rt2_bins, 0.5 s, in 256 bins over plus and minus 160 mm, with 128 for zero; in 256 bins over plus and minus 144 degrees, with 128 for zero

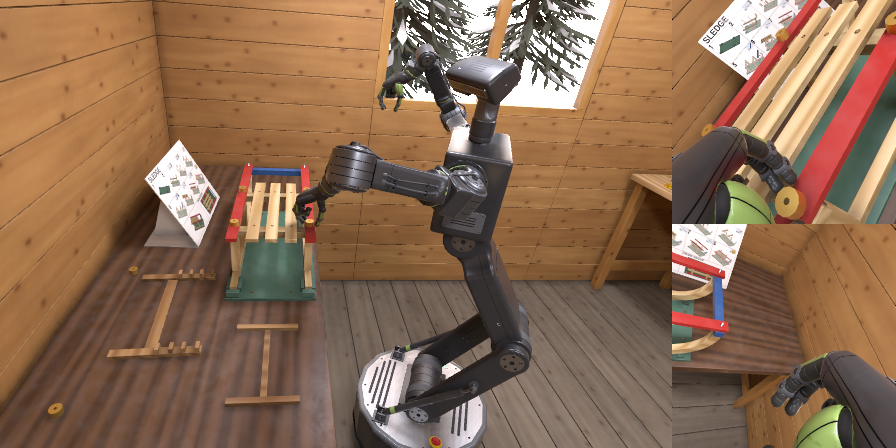R 359 -402 479, 0 0 -100, 98 -18 0, 34, tips 15 22 125, 24 71 126, 6 72 126, -10 40 66, -22 39 60. L 460 137 220, 1 -2 -100, -100 9 -1, 31, tips 15 -23 124, 24 -70 126, 6 -70 125, -10 -40 66, -22 -39 59. Base. Camera 65 1186 831, 25 -84 -48, -94 -32 7

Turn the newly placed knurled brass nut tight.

0 128 127 128 128 128 128 163 128 128 128 128 128 128 128 128 128 128 128 128 128 128 128 130 127 127 128 129 183 187 128 124 128 128 133 128 128 131 129 128 128 128 128 128 128 128 128 128
